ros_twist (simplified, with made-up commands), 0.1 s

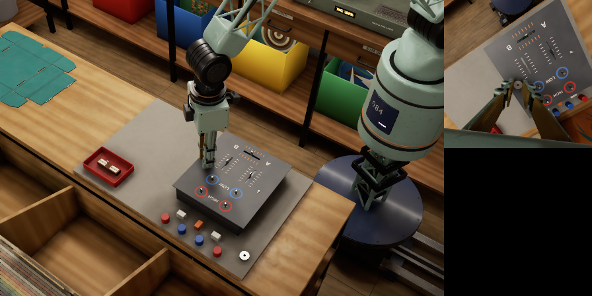R 813 -22 98, 0 0 -100, 25 97 0, 24. Base. Camera 1253 761 1154, -35 -56 -75, -87 49 4

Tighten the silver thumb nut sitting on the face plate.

twist: {linear: {x: 0.000, y: 0.000, z: 0.000}, angular: {x: 0.00, y: 0.00, z: -1.52}}
gripper: {position: 0.000}
cmd_vel: {linear: {x: 0.000, y: 0.000}, angular: {z: 0.00}}
